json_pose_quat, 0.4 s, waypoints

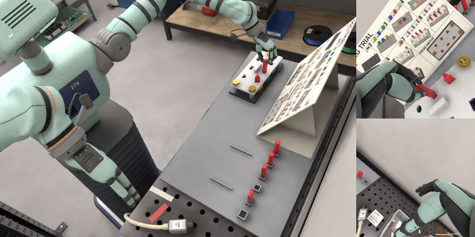R 525 -110 402, 0 0 -100, 100 0 0, 81, tips 13 -10 103, 18 89 104, 3 89 105. L 447 615 129, 3 2 -100, -100 -5 -3, 10, tips 13 -28 105, 18 -50 105, 3 -51 106. Base. Camera 823 -149 866, -51 38 -78, 75 64 -18
{"right": {"position": [0.525, -0.110, 0.402], "rotation": [0.001, 0.707, 0.707, -0.002], "gripper": 0.081, "thumb": [0.013, -0.010, 0.103], "index": [0.018, 0.089, 0.104], "middle": [0.003, 0.089, 0.105]}, "left": {"position": [0.447, 0.615, 0.129], "rotation": [0.016, -0.723, 0.690, -0.004], "gripper": 0.010, "thumb": [0.013, -0.028, 0.105], "index": [0.018, -0.050, 0.105], "middle": [0.003, -0.051, 0.106]}, "base": [0.000, 0.000, 0.000]}

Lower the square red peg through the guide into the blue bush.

{"left": {"position": [0.447, 0.615, 0.119], "rotation": [0.013, -0.723, 0.690, -0.008], "gripper": 0.000, "thumb": [0.013, -0.034, 0.103], "index": [0.018, -0.047, 0.105], "middle": [0.003, -0.048, 0.105]}}
